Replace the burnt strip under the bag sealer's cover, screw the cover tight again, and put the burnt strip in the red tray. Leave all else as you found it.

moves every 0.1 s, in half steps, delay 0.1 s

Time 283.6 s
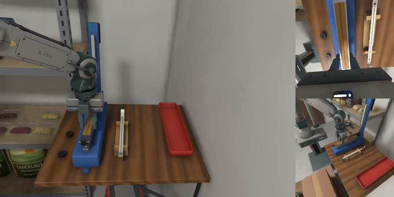C532 R453619389500600500600500508029e397523332

hold
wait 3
R500502500
hold
hold
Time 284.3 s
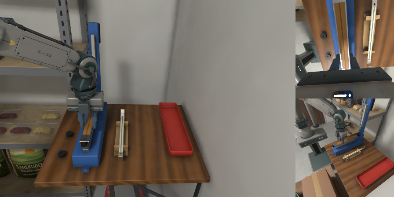C532 R453619389500600500600500508029e397523332

hold
hold
hold
hold
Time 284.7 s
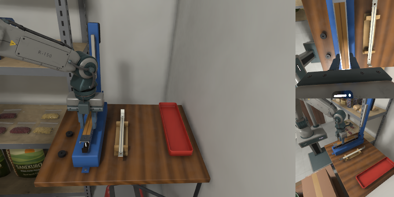C532 R453619389500600500600500508029e397523332

R517498502
R535500503
R559502505
R579500505
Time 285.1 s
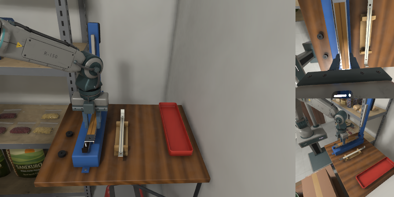C532 R460619390500600500600500508029e402527333

R596498508
R602500508
R603500510
R604500509502500499500
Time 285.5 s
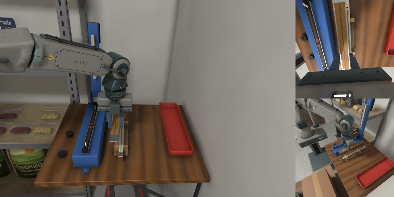C532 R485619392499600499600501508029e415541338

R598506506
R590512507
R568534506
R541562504
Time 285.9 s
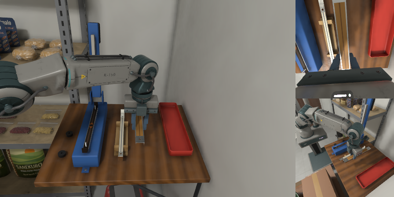C532 R501625393499600500600501508029e426562346

R518572501
R507570500
R502556499
R500536500
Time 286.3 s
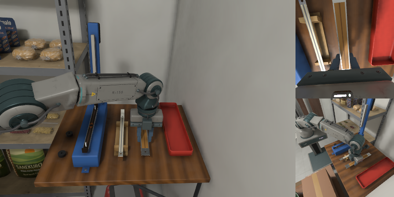C532 R503638393500600500600500508029e429569347

R498522501
R498518501
R500512500
hold
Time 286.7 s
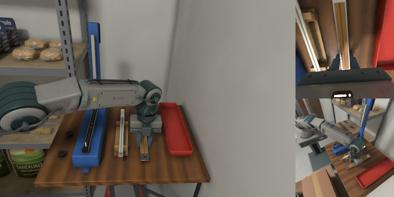C532 R503643393500600500600500508029e429570347

hold
R500500500500500500515
hold
hold
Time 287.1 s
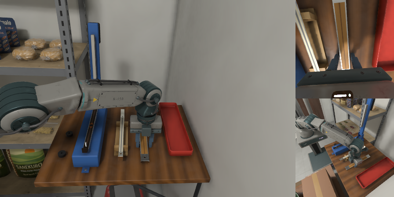C532 R503643393500600500600500508044e429570347

hold
R500498500
R500488500
R500472500
R500452500500510497500
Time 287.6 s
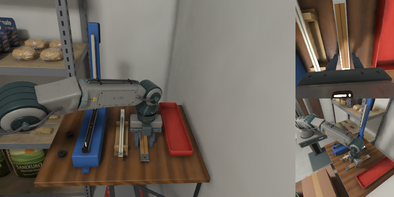C532 R503640393500600500600500508044e429569347

R500434500501526494500
R499424498502540493500
R496422495504546492497
R486432491503550490500
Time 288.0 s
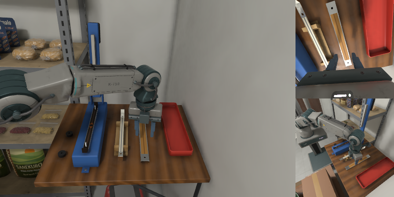C532 R503622393506600501597494477041e425559346

R472448483503550490496
R455468474506550491500e454408462
R441484465506550491496
R430494460507550492500
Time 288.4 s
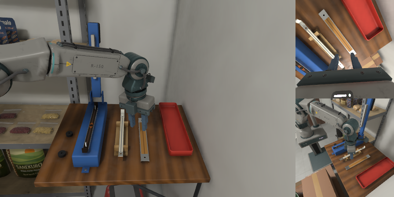C532 R492616387514599501581489442033e414540339

R424498460508550491495
R425500457508550491500
R425500457510548493496
R424502460511548492500
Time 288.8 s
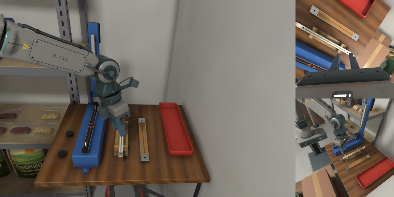C532 R478616379521598502557489418024e397523333

R424500460512550493496
R426500458512548493500
R430502460512546493500
R442506466511540494500
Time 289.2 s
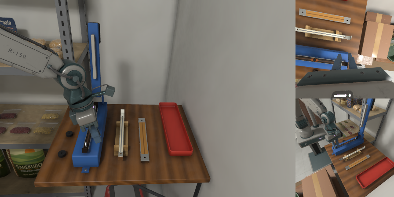C532 R460616369529596503519497402020e380514329

R456512475509530496500
R475522487506518498500
R488530494502506499497
R497532500
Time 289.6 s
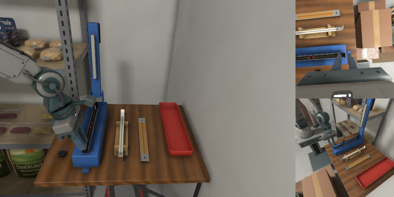C532 R455620366531595503508500400018e376512328

R500528500498500501500
R502518499
hold
hold
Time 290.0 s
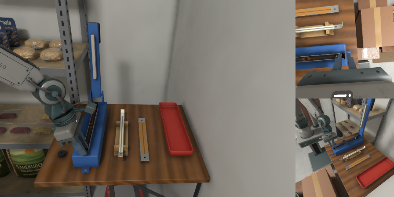C532 R455625366531595502508500400017e378513330

R500498500500500500483
hold
hold
R500488500
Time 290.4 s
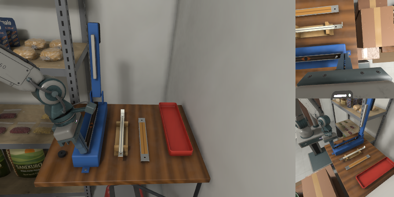C532 R455625366531595502508500400002e378513330

R500474500
R500466500
R500466500
R500478500
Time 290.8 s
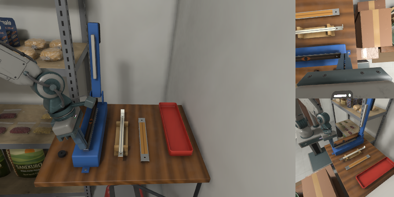C532 R455618366531595502508500400002e375511328

hold
R500498500
hold
hold
R511500502
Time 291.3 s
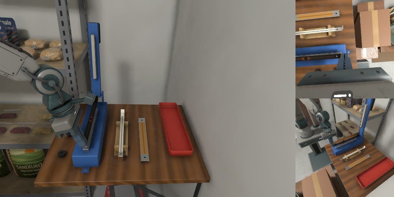C532 R455617366531595502508500400002e374511328

R530500503502500499500
R555500506500500497500
R576502510501500494500
R590502517501500494500
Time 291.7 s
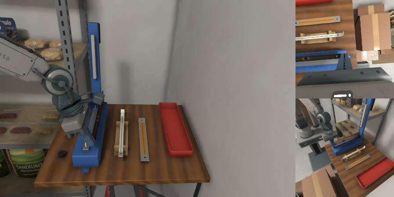C532 R468617368533594502508500400002e381514330

R599502525501500494500
R601502531502500493500
R601504537501502492500
R601504537501502492500
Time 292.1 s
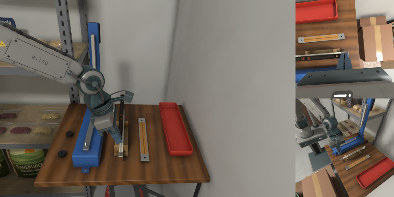C532 R488618374536593503507500400002e396523336

R599504538501500492500
R601502537501500492500
R601502537
R600504540501500494500
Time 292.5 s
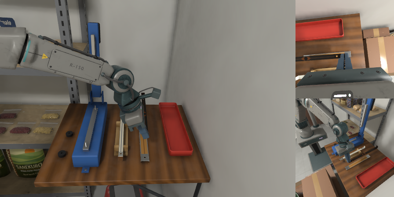C532 R512619383541591503507500400002e411538343

R602504538501500492500
R588504534501502492500
R573508527502502493500
R564512525502500493500
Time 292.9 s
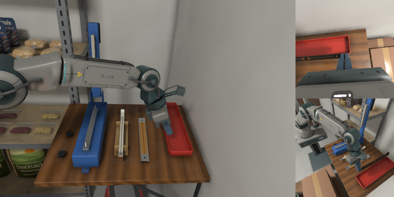C532 R529620389544590503506500400002e424560349

R545532516
R526554511
R511560504
R504562502
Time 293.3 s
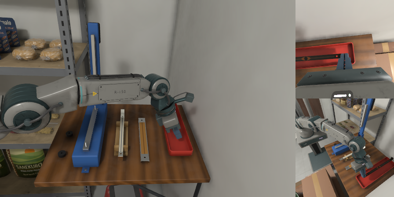C532 R535632392546589503506500400002e429575352

R500548500
R500536500
R500524500
R500518500
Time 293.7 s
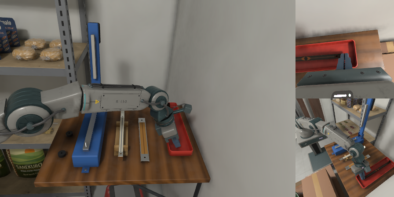C532 R535640392546589503507500400002e429577352

R500508500
hold
hold
R500500500500500500512
hold
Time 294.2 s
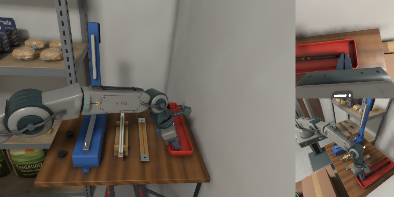C532 R536640392546589503507500400012e429578352

hold
R499500498
R499492498
R500478500
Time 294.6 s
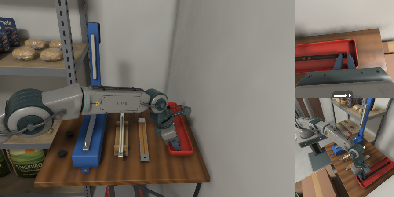C532 R535640392546589503507500400014e429577352

R500462500498496501500
R498446501494486502500
R494440499490474500500
R487446500486462501500
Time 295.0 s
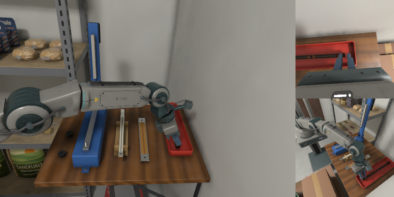C532 R535629392545589504517496402014e429574351

R472460499482454503503
R453480498481452502500
R435492497483452500503
R426498496484450499500
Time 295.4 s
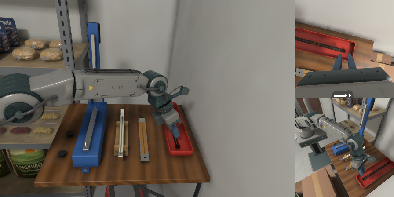C532 R528624392543590507546485413020e423557346

R428500497484450499500
R429500496483452500500
R428500497483452500505e473448465
R429502496484450499500e475452461
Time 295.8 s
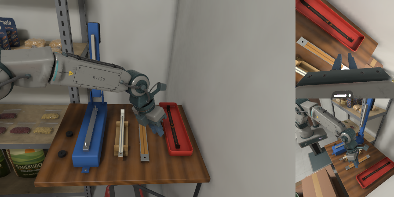C532 R512624391540591511575475438025e416542339

R431500495486450498500e475456467
R430500498486450498500e473460471
R430500498486450498504
R431500495486452498500
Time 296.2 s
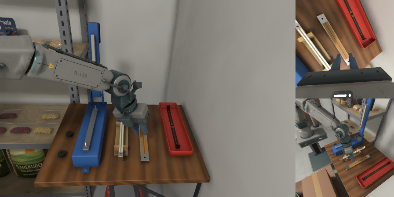C532 R496624391536592515591469474029e410533332

R441500495489458498500
R455500497492468499500
R473502498494480499500
R490500500
